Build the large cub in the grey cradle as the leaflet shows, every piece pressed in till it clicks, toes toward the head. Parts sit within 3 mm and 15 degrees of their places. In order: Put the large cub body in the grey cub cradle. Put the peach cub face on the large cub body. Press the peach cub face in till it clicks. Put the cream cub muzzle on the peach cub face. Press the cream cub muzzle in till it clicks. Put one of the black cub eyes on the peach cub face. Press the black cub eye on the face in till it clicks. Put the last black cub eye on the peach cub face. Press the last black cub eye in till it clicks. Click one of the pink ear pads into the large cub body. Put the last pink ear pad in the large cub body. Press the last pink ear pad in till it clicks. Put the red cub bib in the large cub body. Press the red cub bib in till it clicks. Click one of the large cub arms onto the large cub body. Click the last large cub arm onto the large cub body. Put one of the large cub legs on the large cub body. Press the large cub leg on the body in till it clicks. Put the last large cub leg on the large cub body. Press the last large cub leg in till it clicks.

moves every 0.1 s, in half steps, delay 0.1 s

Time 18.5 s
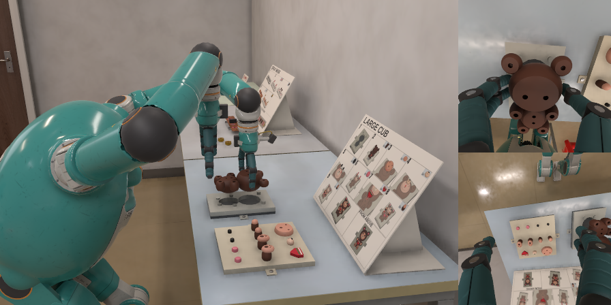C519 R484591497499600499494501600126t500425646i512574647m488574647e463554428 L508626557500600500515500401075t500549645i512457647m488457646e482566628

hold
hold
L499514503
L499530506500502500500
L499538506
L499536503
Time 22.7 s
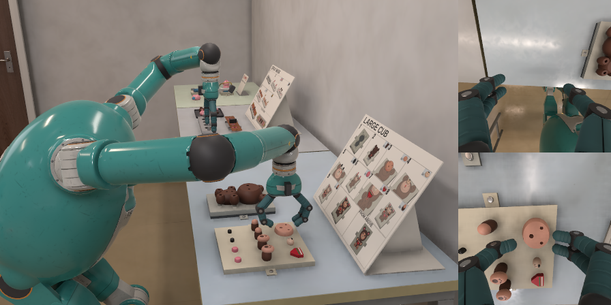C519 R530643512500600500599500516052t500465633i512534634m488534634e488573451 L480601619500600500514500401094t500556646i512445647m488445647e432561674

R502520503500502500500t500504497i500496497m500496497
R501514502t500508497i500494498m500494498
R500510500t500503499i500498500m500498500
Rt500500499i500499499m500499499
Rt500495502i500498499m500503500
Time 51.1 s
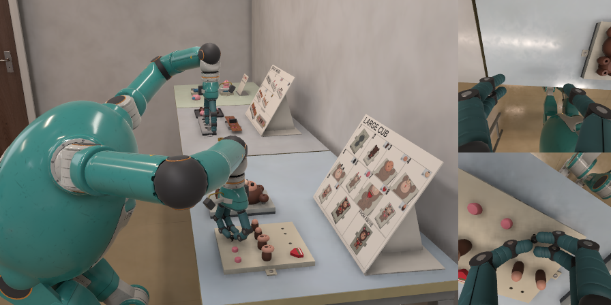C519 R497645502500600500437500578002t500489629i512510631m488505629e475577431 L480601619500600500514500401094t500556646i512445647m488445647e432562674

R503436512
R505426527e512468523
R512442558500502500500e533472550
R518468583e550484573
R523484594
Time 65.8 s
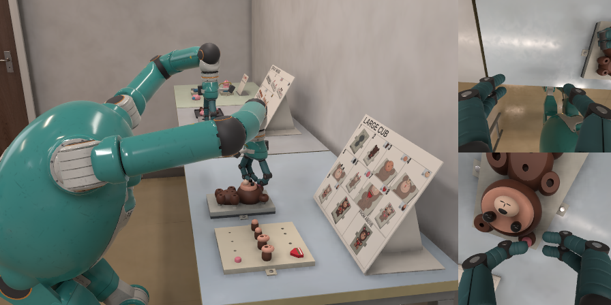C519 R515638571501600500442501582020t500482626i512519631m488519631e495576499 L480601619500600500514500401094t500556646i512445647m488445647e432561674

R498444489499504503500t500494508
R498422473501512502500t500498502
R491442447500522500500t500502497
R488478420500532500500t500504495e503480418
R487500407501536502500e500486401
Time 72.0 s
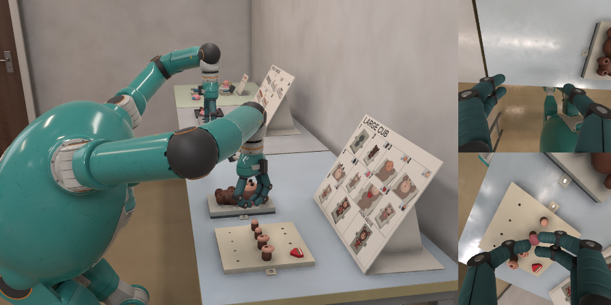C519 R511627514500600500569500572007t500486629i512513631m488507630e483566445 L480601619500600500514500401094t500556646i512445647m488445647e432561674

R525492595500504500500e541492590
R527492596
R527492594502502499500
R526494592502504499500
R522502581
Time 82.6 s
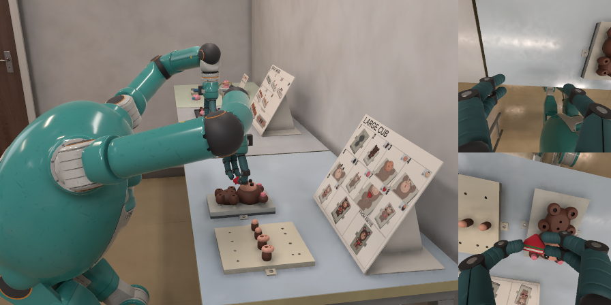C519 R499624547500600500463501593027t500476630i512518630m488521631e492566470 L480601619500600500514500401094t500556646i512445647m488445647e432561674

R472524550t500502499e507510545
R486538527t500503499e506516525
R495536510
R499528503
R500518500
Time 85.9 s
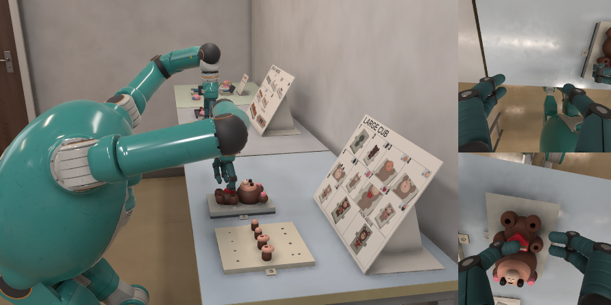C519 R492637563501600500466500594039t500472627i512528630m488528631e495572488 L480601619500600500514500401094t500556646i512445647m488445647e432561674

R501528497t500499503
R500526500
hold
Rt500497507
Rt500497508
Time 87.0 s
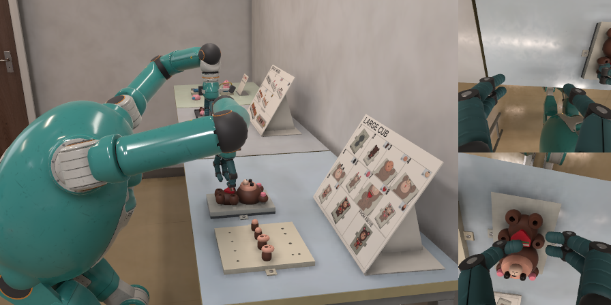C519 R493631561500600499464501593031t500474630i512523630m488523631e495569487 L480601620500600500514500401094t500556646i512445647m488445647e432561674

R530488427500466500500t500499500
R534510418500462500500t500501499i500497500m500497499
R534510418500462500500t500500499i500499500m500499499
R534510418498462501500t500503499i500498499m500498499
R534510418497462499500t500502500i500501500m500501500e482508429
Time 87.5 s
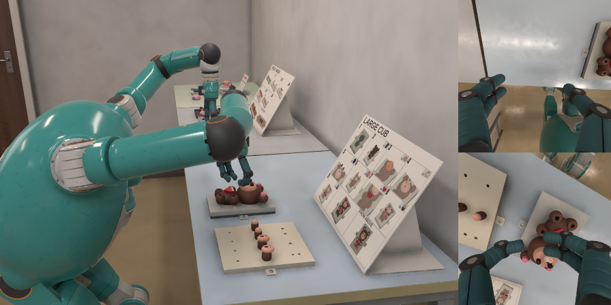C519 R500626543500600501438500579026t500476629i512519630m488519630e493569468 L480601619500600500514500401094t500556646i512445647m488445647e432561674

R534510418499462498500e479508431
R532510419500462500500e476508435
R529512426500466500500
R525518438500472500500
R518532461499480498500
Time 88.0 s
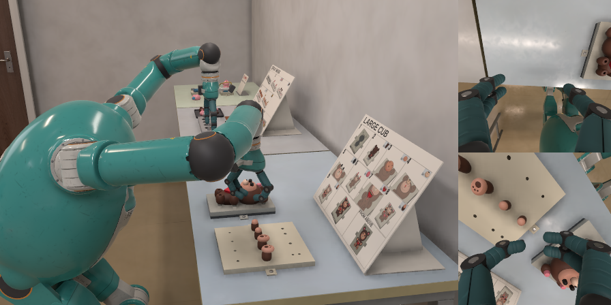C519 R509629521500600500415500553025t500478629i512520630m488520630e487572449 L480601619500600500514500401094t500556646i512445647m488445647e432561674

R511544479499488498500
R504542491
R501530497
R500518500
hold
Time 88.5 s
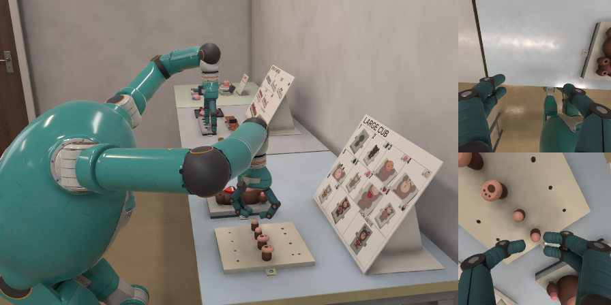C519 R511639515500600500410500544025t500478629i512520630m488520630e485578444 L480601619500600500514500401094t500556646i512445647m488445647e432561674

hold
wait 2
R499510503
R499518503
R498522501
R500520500t500504500i500496500m500496500
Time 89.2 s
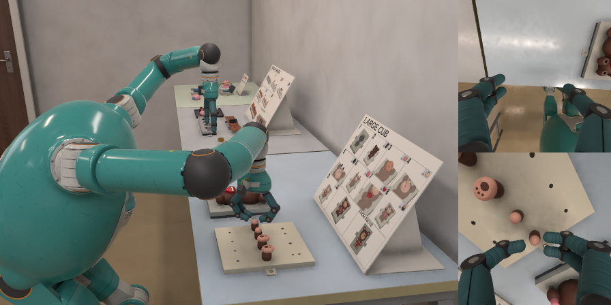C519 R511641515500600500410500544025t500478629i512520630m488520630e486579445 L480601619500600500514500401094t500556646i512445647m488445647e432561674

R500514500t500505500
Ri500495500m500496500
Rt500503500i500495500m500496500
Rt500503500i500495500m500496500
Ri500495500m500496500
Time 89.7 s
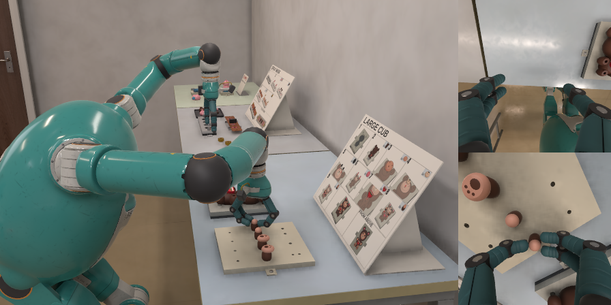C519 R511644515500600500410500544015t500483629i512515630m488516630e486580445 L480601619500600500514500401094t500556646i512445647m488445647e432561674

Rt500503500m500496500
Rt500499500i500500499m500501500
Rt500502498i500499499m500499499
hold
R500492500t500503498i500497499m500497499
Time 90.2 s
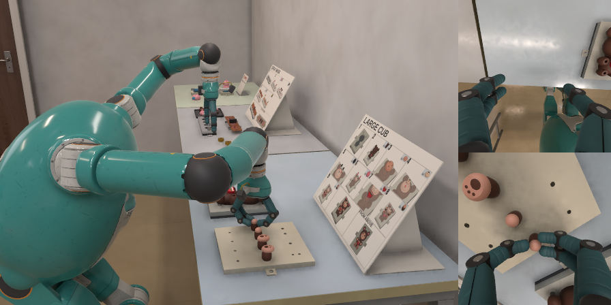C519 R511644515500600500410500544012t500484629i512513630m488514630e486580445 L480601619500600500514500401094t500556646i512445647m488445647e432561674

R500480500t500502499
R500464500
R499452503e499470503
R494436513
R487426529
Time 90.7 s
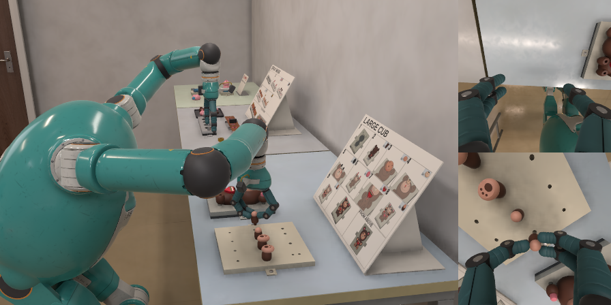C519 R511637515501600500410500544011t500485629i512512631m488513631e485577445 L480601619500600500514500401094t500556646i512445647m488445647e432561674

R476440557
R468464578
R463478589e527482578
R462482591e523482580
R465488585501500502500e518486576
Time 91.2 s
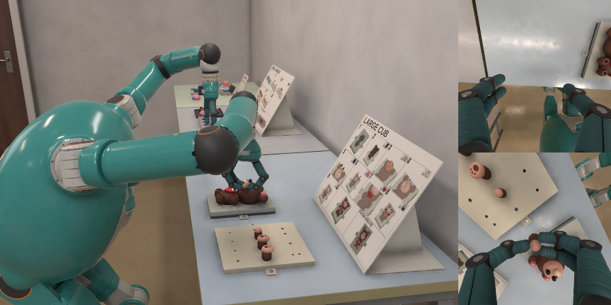C519 R505624531501600500410501544011t500485629i512512631m488513630e490570458 L480601619500600500514500401094t500556646i512445647m488445647e432561674

R469496575
R477516554
R487534532
R496536512
R499526503
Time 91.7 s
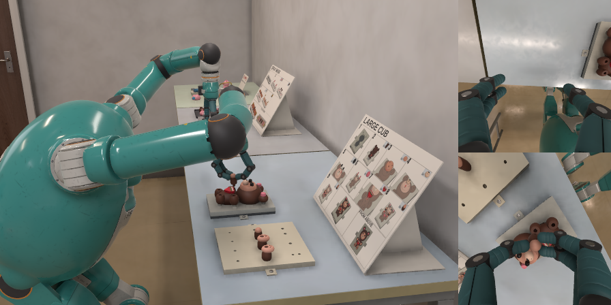C519 R497626549500600500410500544011t500485629i512512631m488513630e494570474 L480601619500600500514500401094t500556646i512445647m488445647e432561674

R500514500
R500506500
hold
hold
hold
R501510502
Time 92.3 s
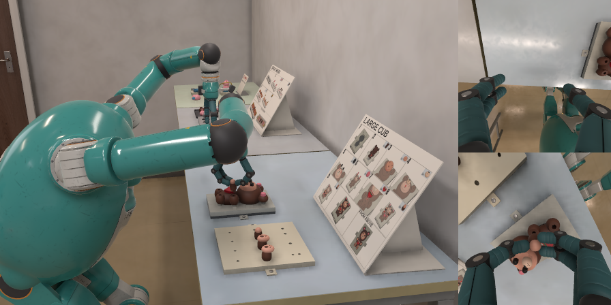C519 R497629549500600500410500544011t500485629i512512631m488513630e494572474 L480601619500600500514500401094t500556646i512445647m488445647e432561674

R499518503
R499518503
R500512500
R502510499
R503510498
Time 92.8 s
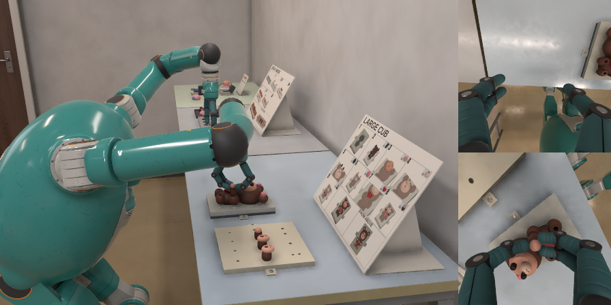C519 R497633549500600500410500544011t500485629i512512631m488513630e495574474 L480601619500600500514500401094t500556646i512445647m488445647e432561674

hold
hold
hold
hold
R500508500t500506498i500494497m500494497
R500518500t500511495i500490494m500490494
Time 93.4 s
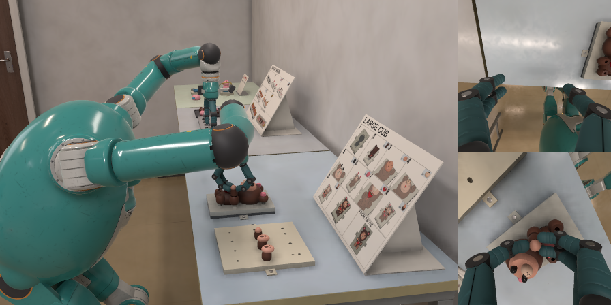C519 R498634549500600500410500544011t500484629i512512631m488513630e495574474 L480601619500600500514500401094t500556646i512445647m488445647e432561674

R500524500t500515492i500487493m500487493
R500528500
R500528500t500515491i500488494m500488494
hold
hold
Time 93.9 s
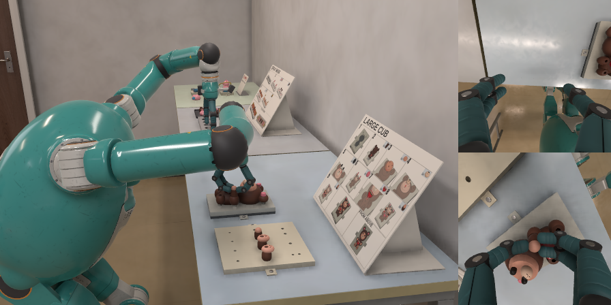C519 R498635549501600501410500544011t500484628i512512629m488513629e495575474 L479601619500600500514500401094t500556646i512445647m488445647e432561674

hold
R500516500
R500508500t500512494i500491496m500491496
R500502500t500504498i500497499m500497499
R500500500t500499500i500501500m500501500e498488501
R500496500t500497500i500502500m500502500e498490501
R500492500t500496500i500504500m500504500
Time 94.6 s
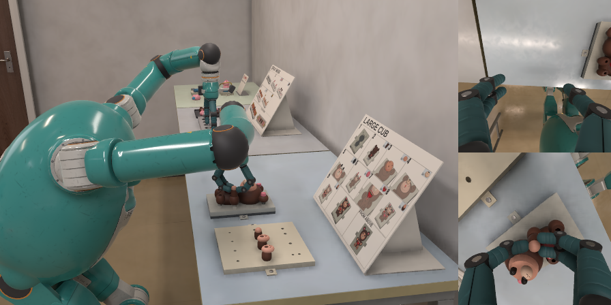C519 R498635549500600501410500544011t500484628i512512629m488513629e495574474 L480601619500600500514500401094t500556646i512445647m488445647e432561674

R498478501t500495500i500505500m500505500
R501462497500498500500t500497500i500506500m500505500
R505456485500490500500i500505501m500504501
R510460470500480500500t500500501
R516478453499468498500t500500501i500502501m500502501
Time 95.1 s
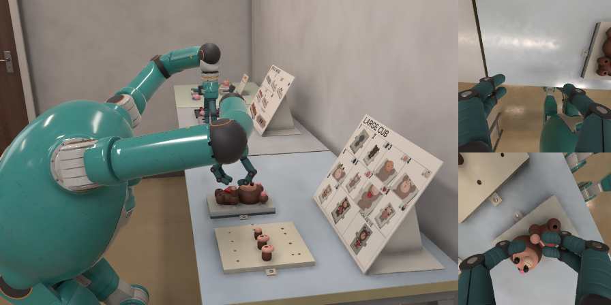C519 R498628548500600500409500541023t500479628i512518629m488519629e494571473 L480601619500600500514500401094t500556646i512445647m488445647e432561674

R522498440497458499500
R523508434500456500500
R523508434500456500500e483508438
R521508435500454500500e480504442
R521508435497454499500
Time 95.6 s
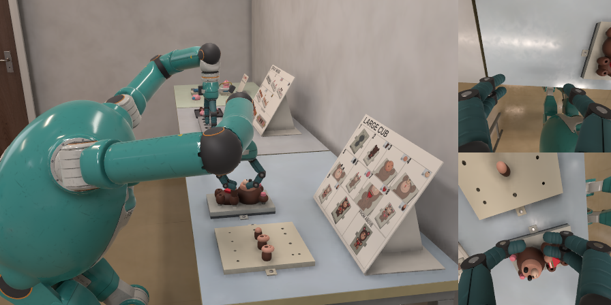C519 R503626532500600501400500506024t500479629i512520630m488520630e491572458 L480601619500600500514500401094t500556646i512445647m488445647e432561674

R523508434497456499500
R523508434500456500500
R523508434500454500500
R521510435499456498500
R519514444499460498500
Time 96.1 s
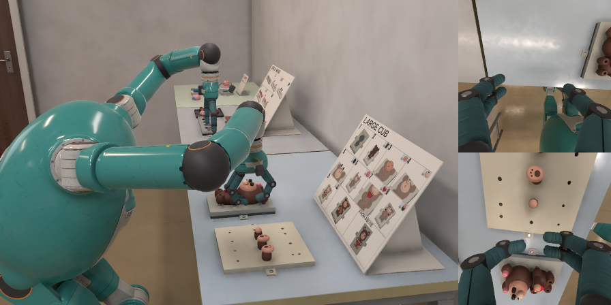C519 R510628513500600500408500460024t500479629i512520630m488520630e483576441 L480601619500600500514500401094t500556646i512445647m488445647e432561674

R517520455500468500500
R510534470498480501500e490508480
R505542485498490501500
R502538496500496500500
R502528499
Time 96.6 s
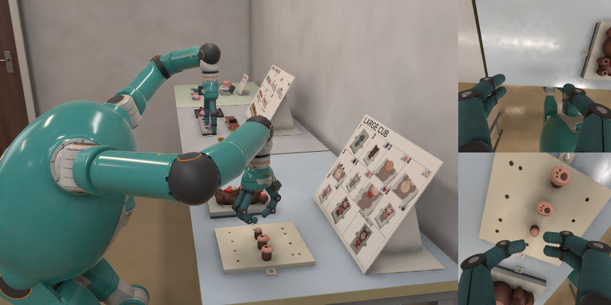C519 R513635504500600500419500442024t500479629i512520630m488520630e480578437 L480601619500600500514500401094t500556646i512445647m488445647e432561674

R500514500
R500506500
hold
hold
hold
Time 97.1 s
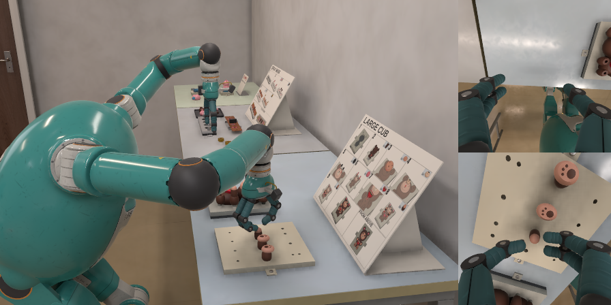C519 R513639504500600500419500442024t500479629i512520630m488520630e480580436 L480601619500600500514500401094t500556646i512445647m488445647e432561674

R500508500
R501518502
R501522502
R500520500t500505500i500496500m500496500
R500514500t500506500i500495500m500495500
R500508500
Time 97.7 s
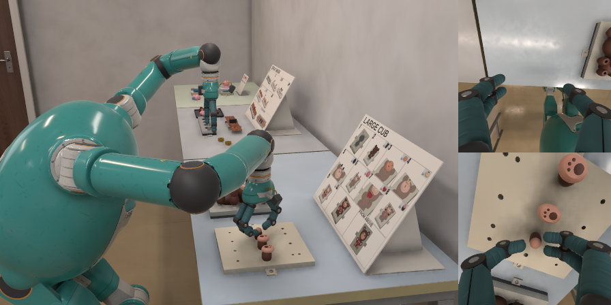C519 R513643504500600500419500442023t500479630i512519630m488520630e481582436 L480601619500600500514500401094t500556646i512445647m488445647e432561674

Rt500503500i500495500m500495500
Rt500502500i500495500m500495500
Rt500503500i500495500m500495500
Rt500499500i500501500m500500499
Rt500501498i500500499m500499499
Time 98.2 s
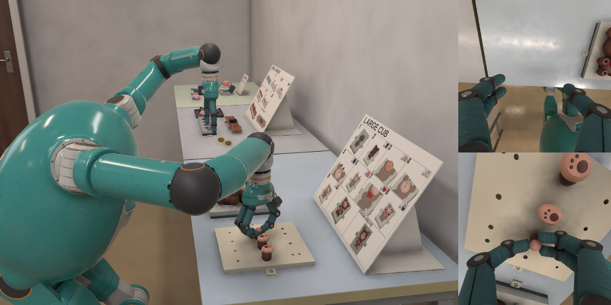C519 R513644504500600500419500442011t500485630i512513631m488513631e481582436 L480601619500600500514500401094t500556646i512445647m488445647e432561674

hold
R500498500t500503498i500497499m500497499
R500490500t500502499
R500478500
R500462500
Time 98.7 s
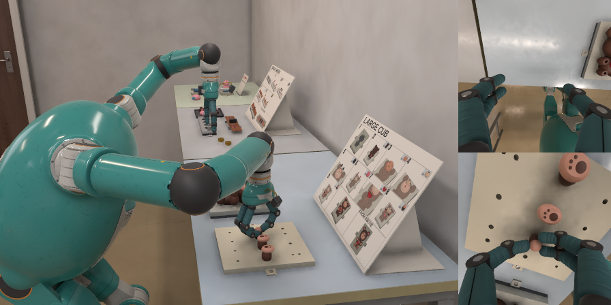C519 R513643504500600500419500442011t500485629i512513630m488514631e481582436 L480601619500600500514500401094t500556646i512445647m488445647e432561674

R499448503
R495434519500498500500t500502500i500498499
R487430541e514464531 Le502500499
R479448569500498500500
R473472590500498500500
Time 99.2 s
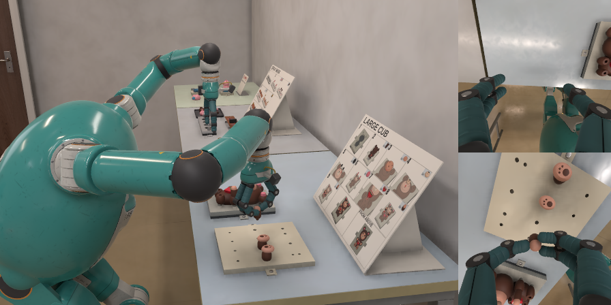C519 R511627510500600500419500441011t500485629i512513631m488513631e484574443 L480601619500600500514500401094t500556646i512445647m488445647e432561674

R471486598500496500500
R472490599500496500500
R472490599500496500500e530490587
R470490601e524486589
R470490601501496502500e519488592
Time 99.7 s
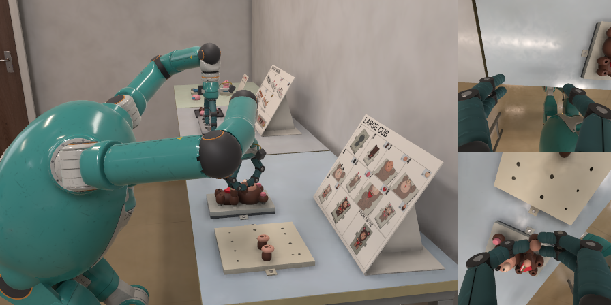C519 R505624534500600500421500438011t500485629i512513631m488513631e492573461 L480601619500600500514500401094t500556646i512445647m488445647e432561674

R471490598e514492595
R473492594502498499500e507492592
R475500586502498499500e503498581
R481518561e501506556
R489534535500498500500
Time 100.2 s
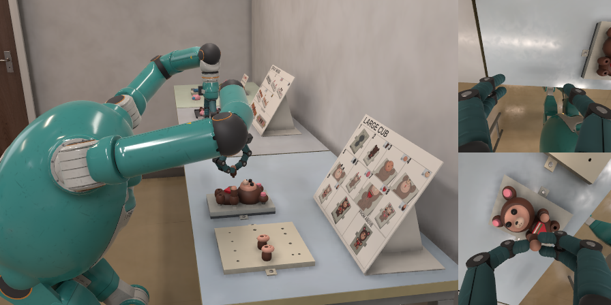C519 R497622560500600500423500436011t500485629i512513631m488513631e495571485 L480601619500600500514500401094t500556646i512445647m488445647e432561674

R497536514
R500530504
R501514502502500499500
R500506500
hold
